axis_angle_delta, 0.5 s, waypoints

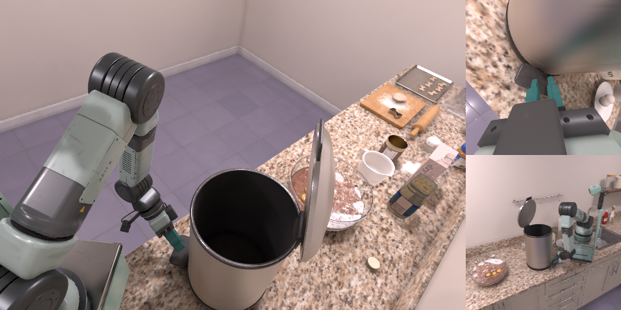R 210 213 78, 57 -33 -76, 32 -76 57, 18. Camera 281 -155 880, 7 68 -73, 99 4 13

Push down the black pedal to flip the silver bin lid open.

position: -6.1 -1.5 8.9; rotation: -0.24 -0.39 -0.89 0.3; gripper: 9.4
